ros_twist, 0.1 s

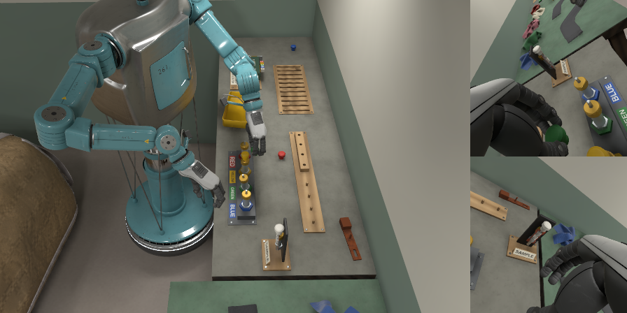R 509 -360 202, 0 0 -100, 100 0 0, 42, tips 15 18 124, 24 75 126, 7 76 125. L 516 -83 170, -1 1 -100, -78 62 1, 19, tips 16 -28 124, 25 -61 126, 7 -63 125. Base. Camera 967 -984 1139, -36 61 -71, 87 50 -1

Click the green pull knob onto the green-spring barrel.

right_twist: {linear: {x: 0.000, y: 0.000, z: 0.000}, angular: {x: 0.00, y: 0.00, z: 0.00}}
right_gripper: {position: 0.042}
right_thumb: {thumb_x: 0.000, thumb_y: 0.000, thumb_z: 0.000}
right_index: {index_x: 0.000, index_y: 0.000, index_z: 0.000}
right_middle: {middle_x: 0.000, middle_y: 0.000, middle_z: 0.000}
left_twist: {linear: {x: -0.002, y: -0.161, z: -0.035}, angular: {x: -0.04, y: -0.01, z: 0.05}}
left_gripper: {position: 0.004}
left_thumb: {thumb_x: 0.000, thumb_y: 0.000, thumb_z: 0.000}
left_index: {index_x: 0.000, index_y: 0.000, index_z: 0.000}
left_middle: {middle_x: 0.000, middle_y: 0.000, middle_z: 0.000}
cmd_vel: {linear: {x: 0.000, y: 0.000}, angular: {z: 0.00}}
